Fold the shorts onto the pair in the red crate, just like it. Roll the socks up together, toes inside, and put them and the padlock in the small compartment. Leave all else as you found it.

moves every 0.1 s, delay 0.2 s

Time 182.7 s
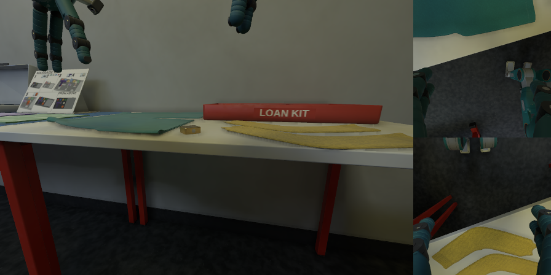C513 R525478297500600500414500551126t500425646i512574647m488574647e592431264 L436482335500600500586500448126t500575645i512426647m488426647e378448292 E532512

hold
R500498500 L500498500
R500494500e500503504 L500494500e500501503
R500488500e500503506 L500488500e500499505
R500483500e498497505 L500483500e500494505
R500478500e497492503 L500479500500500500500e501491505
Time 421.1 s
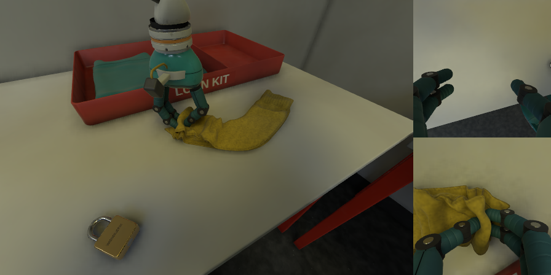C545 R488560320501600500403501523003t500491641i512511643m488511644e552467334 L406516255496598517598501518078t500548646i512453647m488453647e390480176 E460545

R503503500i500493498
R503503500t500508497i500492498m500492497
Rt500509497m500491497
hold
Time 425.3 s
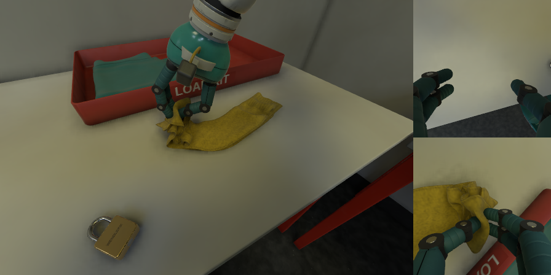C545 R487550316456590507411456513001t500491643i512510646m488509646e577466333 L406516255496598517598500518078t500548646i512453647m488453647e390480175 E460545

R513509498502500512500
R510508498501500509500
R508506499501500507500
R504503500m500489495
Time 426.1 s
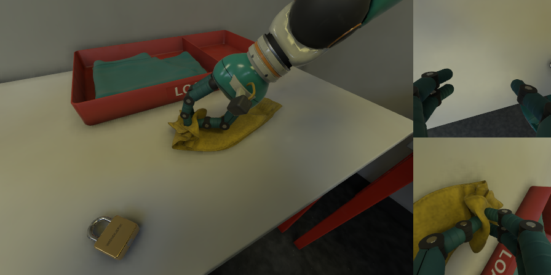C545 R495555315434574510426433511001t500491643i512510646m488509646e596473326 L406516255496598517598501518078t500548646i512453647m488453647e390480175 E460545

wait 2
R504501500500498500500
R509502500500496500500
R511502500501495500500
R510502500500495500500
R509502500500496500500
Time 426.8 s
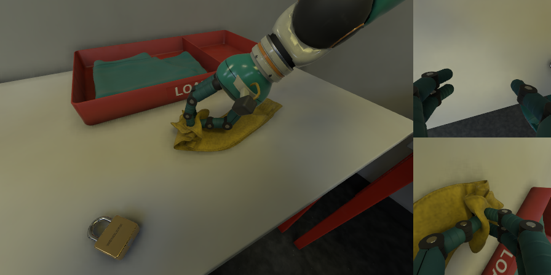C545 R497555315434574508426433509001t500491643i512510646m488509646e597472326 L406516255496598517598501518078t500548646i512453647m488453647e390480176 E460545

R508502500500496499500
R505501500499497494500t500508497i500492497m500492497
R502500500499499488500t500500501i500499499m500499499
R500499500499500485500t500495501i500503500m500503500e475483512
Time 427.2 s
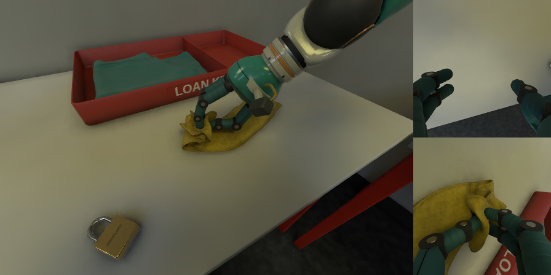C545 R501556315434575504425434504001t500491643i512510646m488509646e600469324 L406516255496598517598501518078t500548646i512453647m488453647e390480176 E460545

R501500500499500484500t500493501i500505500m500505500
R501500500499500485500t500494501i500505501m500505501
R501499499499500485500t500495501i500505501m500505501
R501499499499500484500t500498500i500504500
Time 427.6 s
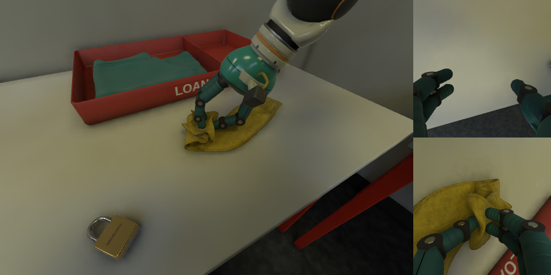C545 R502556315450586502414450504008t500487645i512512646m488512646e591462329 L406516255496598517598500518078t500548646i512453647m488453647e390480176 E460545

R500500500500500484500t500497500i500505500m500503500
R500500500500500485500i500504500
R501500500499500485500t500496500i500506500m500504500e472493505
R502499500499500486500
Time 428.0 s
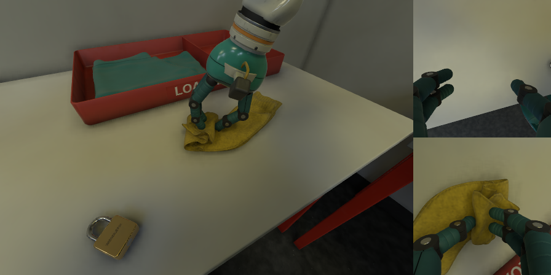C545 R503556315471596502404471504018t500482645i512518647m488517647e580459332 L406516255496598517598501518078t500548646i512453647m488453647e390479176 E460545

R501499500499500486500t500496500i500505500m500505500
R502501500499500487500i500504500
R501500500500500490500
R501500500500500494500m500502500
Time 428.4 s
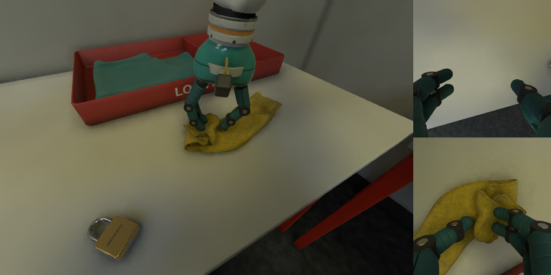C545 R504556315492600500400492504027t500478645i512524647m488521647e569457334 L406516255496598517598501518078t500548646i512453647m488453647e390480176 E460545

Ri500501500
Ri500499500m500500499
Ri500498500
hold
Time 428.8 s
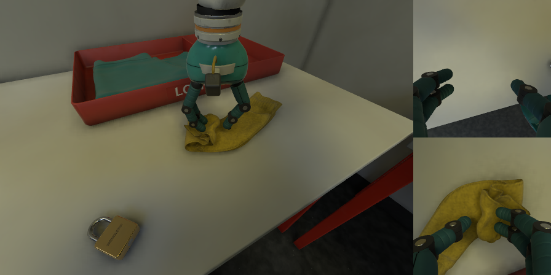C545 R505556315502600500400502504032t500476645i512526646m488524647e564457334 L406516255496598517598501518078t500548646i512453647m488453647e390480176 E460545

Ri500498500
R499498500500500497500i500498500
R498495499500500494500t500499500
R497492499499500493500m500500501
R496492499499501493500
R494493498500500495500
